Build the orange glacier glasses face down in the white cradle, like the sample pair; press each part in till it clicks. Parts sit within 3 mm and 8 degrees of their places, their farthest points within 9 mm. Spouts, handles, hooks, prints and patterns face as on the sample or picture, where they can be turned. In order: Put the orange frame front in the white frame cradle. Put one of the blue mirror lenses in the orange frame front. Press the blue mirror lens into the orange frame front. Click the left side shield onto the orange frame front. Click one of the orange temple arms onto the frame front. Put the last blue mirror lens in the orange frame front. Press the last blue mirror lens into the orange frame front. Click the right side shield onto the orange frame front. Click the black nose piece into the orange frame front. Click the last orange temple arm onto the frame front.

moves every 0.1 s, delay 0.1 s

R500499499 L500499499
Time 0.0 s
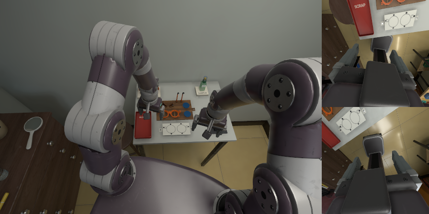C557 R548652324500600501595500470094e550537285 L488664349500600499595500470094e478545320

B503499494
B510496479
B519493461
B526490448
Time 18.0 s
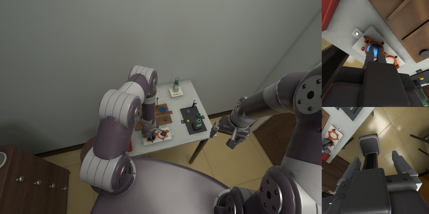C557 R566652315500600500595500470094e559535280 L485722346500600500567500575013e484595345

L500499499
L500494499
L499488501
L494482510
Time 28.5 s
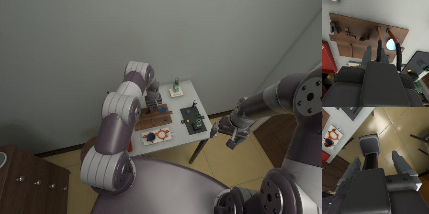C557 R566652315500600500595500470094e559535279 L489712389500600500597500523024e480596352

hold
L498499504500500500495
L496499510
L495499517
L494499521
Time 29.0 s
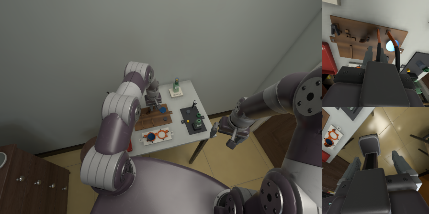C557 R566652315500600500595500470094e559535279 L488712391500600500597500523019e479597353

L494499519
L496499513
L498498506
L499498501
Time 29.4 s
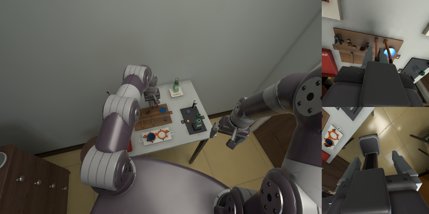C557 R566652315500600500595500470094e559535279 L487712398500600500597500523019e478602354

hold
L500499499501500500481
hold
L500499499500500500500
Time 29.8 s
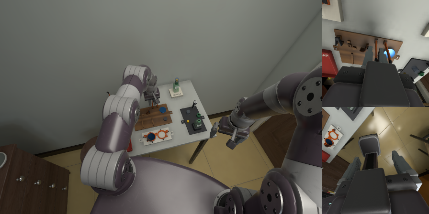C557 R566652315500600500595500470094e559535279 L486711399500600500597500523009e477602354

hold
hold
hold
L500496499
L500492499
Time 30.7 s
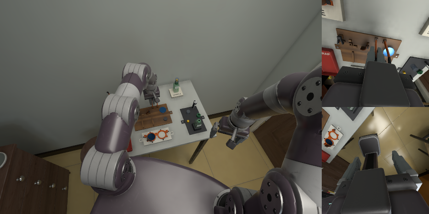C557 R566652315500600500595500470094e559535279 L486708399500600500597500523009e477598353

L493490460
L489493451
L483494449
L478495450
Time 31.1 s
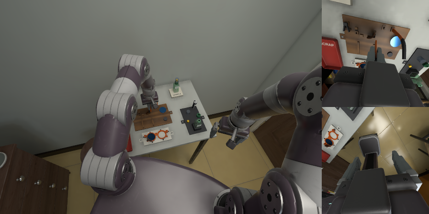C557 R566652315500600500595500470094e559535279 L482704381500600501597500523009e475583349

L477498450
L481500449
L491503450
L500505454
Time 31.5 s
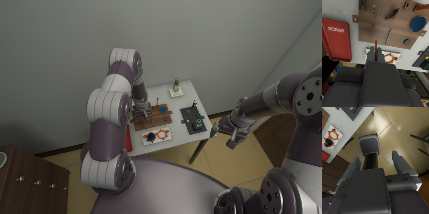C557 R567652315500600500595500470094e559535280 L475703364500600501597500523009e472578347

Re500500499 L504505465e508502501
L504504477
L503502489
hold
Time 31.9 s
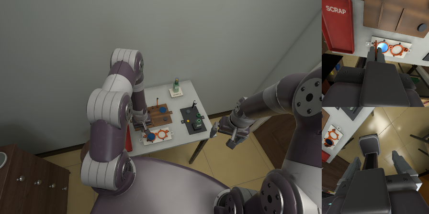C557 R566653315500600500595500470094e559536280 L475705349500600500597500523009e474578346

hold
hold
hold
hold
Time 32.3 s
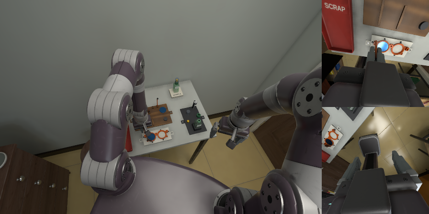C557 R567653315500600500595500470094e559536280 L475705348500600500597500523009e475578346

hold
L501500494
L502500490
L502500490
L501501493
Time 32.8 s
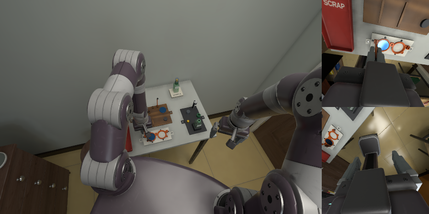C557 R567653315500600500595500470094e559536279 L476705346500600500597500523009e475579346

L500503496
L500505498
L500505499
L500504499
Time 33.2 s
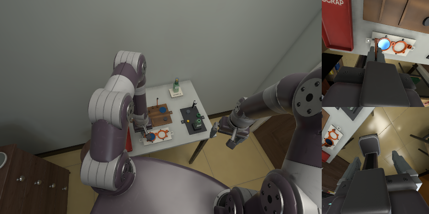C557 R567653315500600500595500470094e559536280 L476707345500600500597500523009e476580346

L500502499
hold
hold
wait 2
L500503499
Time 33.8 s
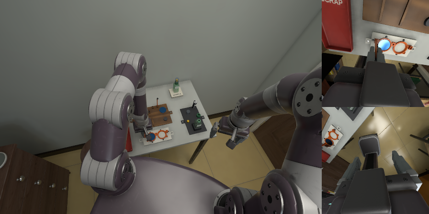C557 R566653315500600500595500470094e559536280 L476708345500600500597500523009e476581346

L500506499
L500508499
L500510499
hold
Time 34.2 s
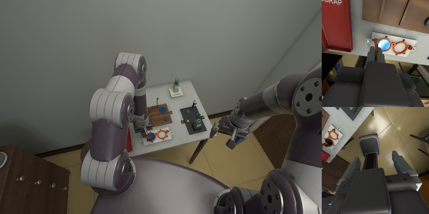C557 R566653316500600501595500470094e559536280 L476709346500600500597500523009e476582347

L499510499
hold
hold
L499505499
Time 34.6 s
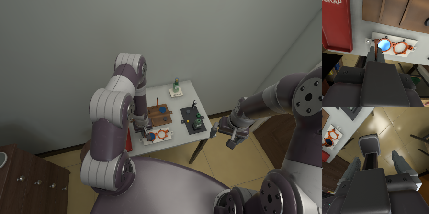C557 R566653316500600501595500470094e559536281 L476709346500600500597500523009e476582348

L500501499500500500514
L500500499
hold
hold
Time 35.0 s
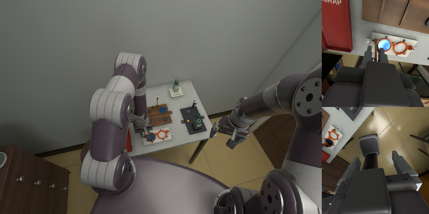C557 R567653315500600500595500470094e559536279 L476709345500600499597500523023e476582346

hold
hold
hold
L498496505
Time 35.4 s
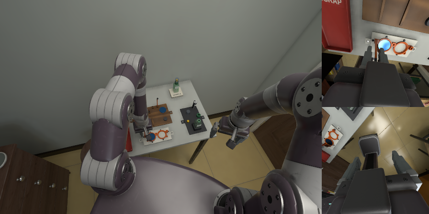C557 R566653315500600500595500470094e559536279 L476709345500600500597500523023e476582347

L497491511501502500500
L496487520501511500500
L498485527500521500500
L505489533500529501500
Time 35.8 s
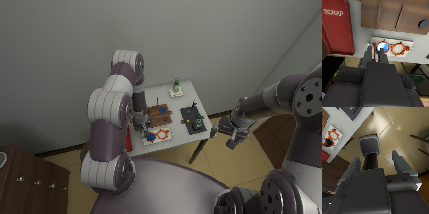C557 R567653315500600500595500470094e559536280 L475705353500600500600500508023e474578346

L513496534500532501535
L522502531500534500500
L528505528500534500500
L532506524500534500500
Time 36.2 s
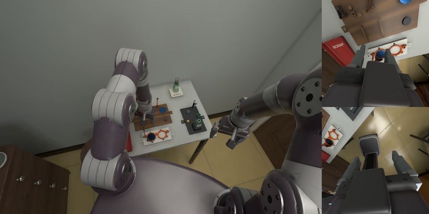C557 R567653315500600500595500470094e559536279 L482705364500600500594500466058e477579348

L533506521501533500500
L534506519501534500500
L535506519501534500500
L534507520500533500500
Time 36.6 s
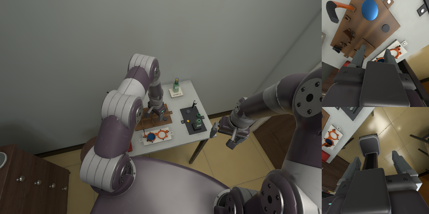C557 R566653315500600500595500470094e559536279 L497708375499600500562500421058e488587348

L531509522500533499500
L524513526500532499500
L515516529501529500500
L503517529501518500500
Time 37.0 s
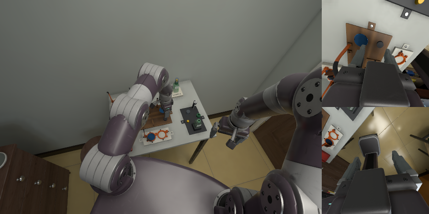C557 R566653315500600500595500470094e559536279 L507713384500600499525499403058e492595349

L494516527
L491512520501501499500
L492508512
L495503506
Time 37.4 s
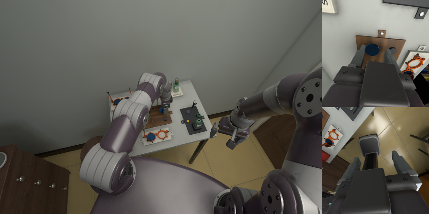C557 R566653315500600500595500470094e559536279 L506719394500600500513500401058e490610351

hold
hold
hold
hold
hold
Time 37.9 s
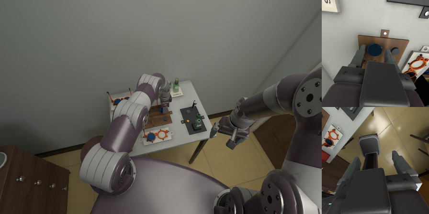C557 R566653315500600500595500470094e559536279 L506719395500600500514500401058e489611351

hold
L499504499
L499508499
L499509499
L500506500
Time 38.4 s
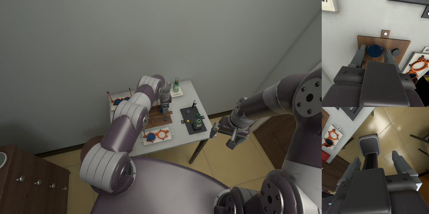C557 R566653315500600500595500470094e559536279 L505722395500600500514500401058e489613351

L500504499
hold
hold
L500498499500500500486
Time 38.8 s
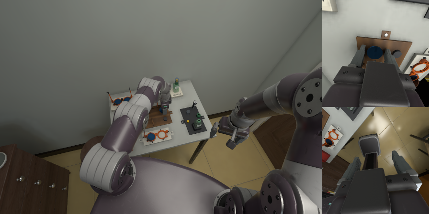C557 R566653315500600500595500470094e559536279 L506724395500600500514500401058e489615350

hold
hold
hold
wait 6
L500493498
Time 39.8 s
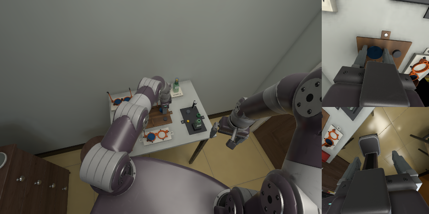C557 R566653315500600500595500470094e559536279 L506723395500600500514500401047e489615350

L501486495500499500500
L506482485500493500500
L511483474500487500500
L511486467500483500500
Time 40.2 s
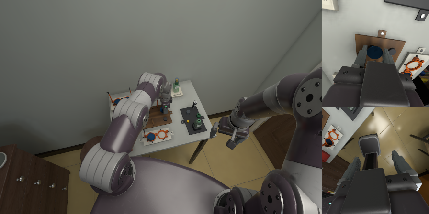C557 R566653315500600500595500470094e559536279 L507718391500600501521501402047e490609350

L508490463499482500500
L502494461499482500500
L497497461499481500500
L493500461499481500500
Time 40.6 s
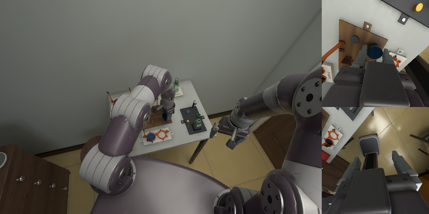C557 R566653315500600500595500470094e559536279 L509715374500600501549501413047e495595346

L491501461499481500500
L490502461500482500500
L489503462500482500500
L490505466500483500500
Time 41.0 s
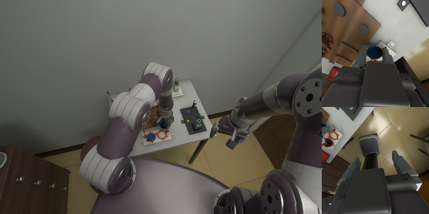C557 R566653315500600500595500470094e559536279 L505716358500600501570501429047e497591343

L491507472500485500500
L494509482499491500500
L497510492500496500500
L499507497500499500500
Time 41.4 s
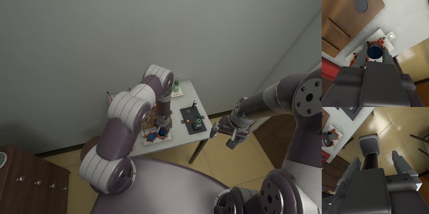C557 R566653315500600500595500470094e559536280 L502719351500600500580500439047e497592342

hold
hold
hold
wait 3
L500501500
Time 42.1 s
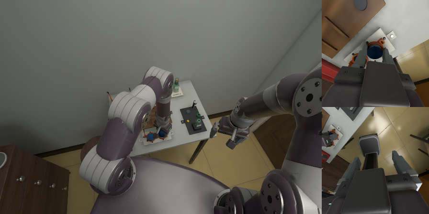C557 R566653315500600500595500470094e559536279 L502720351500600500580500440047e497594342

L500503500
L499503500
L499502500
L499502499
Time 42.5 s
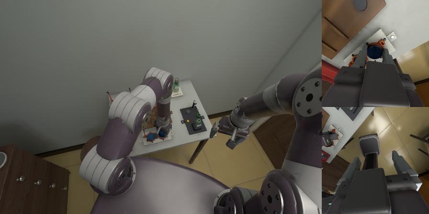C557 R566653315500600500595500470094e559536279 L502721351500600500580500440047e497595342

L500502499500501500510
L500501499500501500506
hold
hold
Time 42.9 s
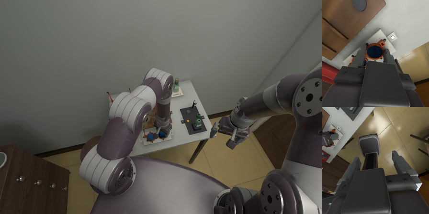C557 R566653315500600500595500470094e559536279 L502722351500600500579500439053e497596342

hold
L499498499
L499497499
L500497499
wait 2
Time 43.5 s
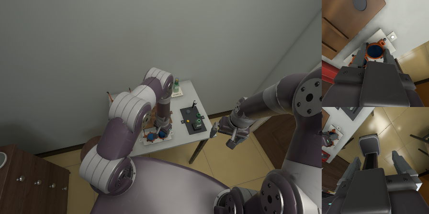C557 R566653315500600500595500470094e559536279 L502722351500600500579500439053e497595342

hold
L497499496500500500460
L495500494
L496502495
L499504498
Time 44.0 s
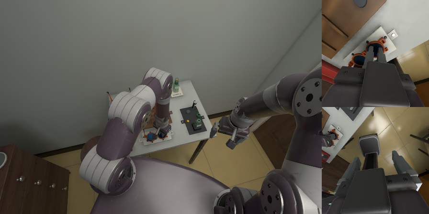C557 R566653315500600500595500470094e559536279 L501722350500600500579500439013e497596342

L500505499
L500506499
L499508499
L499510499
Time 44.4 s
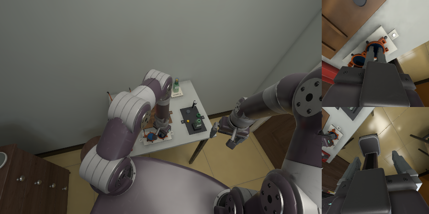C557 R566653316500600501595500470094e559536280 L501723350500600500579500439013e497597342

L499510499
hold
hold
L499502499
L499495500
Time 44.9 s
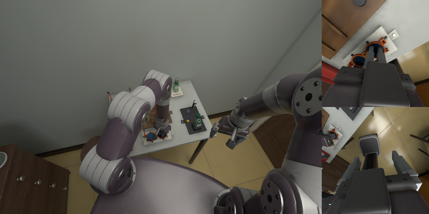C557 R567653316500600501595500470094e559536281 L501723350500600500579500439013e497597342

L496485506500499500500
L491477515501498500506
L483479528500495500500
L476485541500492500500
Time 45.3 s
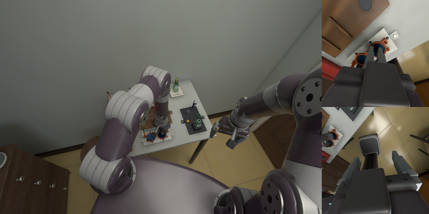C557 R566653315500600500595500470094e559536279 L498717354500600500581501441019e492590344

L472490549500491500500
L471492551500490500500
L471493550500490500500
L472494548501490500500
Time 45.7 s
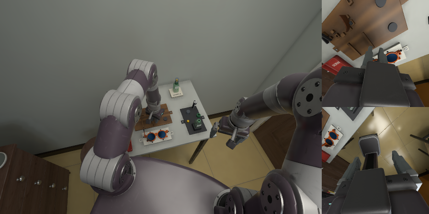C557 R567653315500600500595500470094e559536279 L490713372500600500587500451019e483591349

L476497541501492501500
L482501532501493501500
L490506518
L496510507
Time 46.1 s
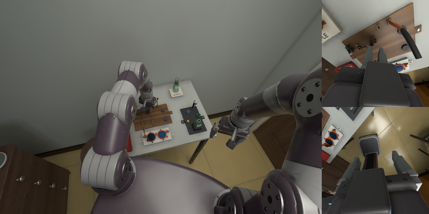C557 R567653315500600500595500470094e559536279 L480712390500600500592500462019e474596353

hold
L500502498500500500500
hold
hold
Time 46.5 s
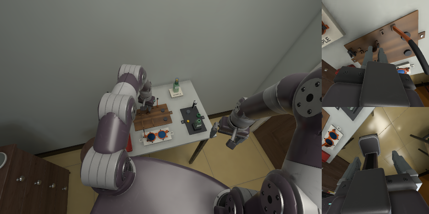C557 R566653315500600500595500470094e559536279 L479715392500600500593500463019e473600353

L501503498
L502507498
L501511498
L500512499
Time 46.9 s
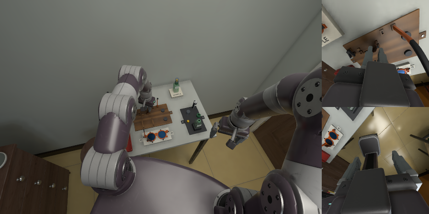C557 R566653315500600500595500470094e559536279 L479717391500600500593500463019e473601353

L500511499
L500507499
hold
L500500499
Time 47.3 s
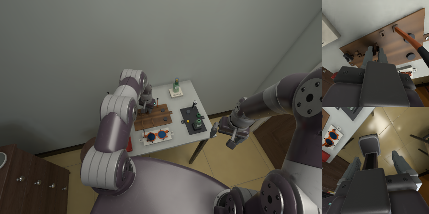C557 R566653315500600500595500470094e559536279 L479722391500600500593500463019e473606353

L500499499501499500481
hold
L500499500500500500500
hold
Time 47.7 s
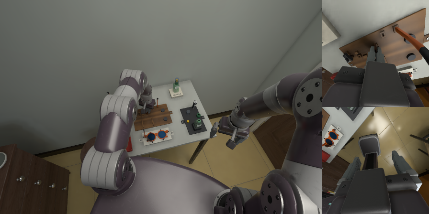C557 R566653315500600500595500470094e559536279 L479722391500600501593500463007e473606353

hold
hold
L501492499
L502485496
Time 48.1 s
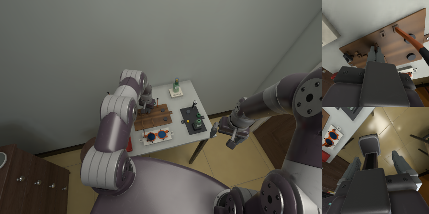C557 R566653315500600500595500470094e559536279 L479721391500600500593500463006e473605353

L509482486
L517484473
L525488461
L530493454
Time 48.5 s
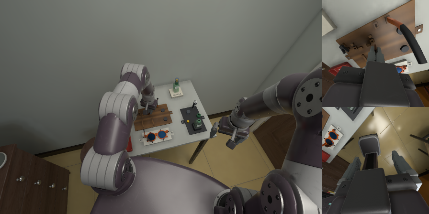C557 R566653315500600500595500470094e559536279 L484715384500600501593500463006e476598352

L532497451499501500500
L532499450
L532501450
L531501450
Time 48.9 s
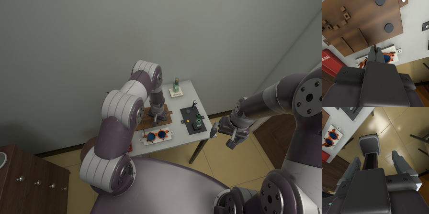C557 R566653315500600500595500470094e559536279 L497714364499600500593501463006e488590346

L527503456
L521505465
L513508479
L505510491
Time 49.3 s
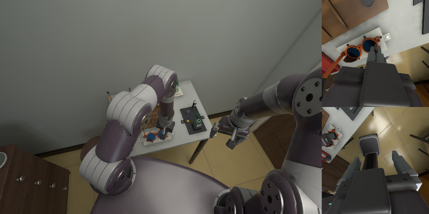C557 R566653315500600500595500470094e559536280 L506716348500600500593500462006e499589339

L500507498
hold
L499500499
hold
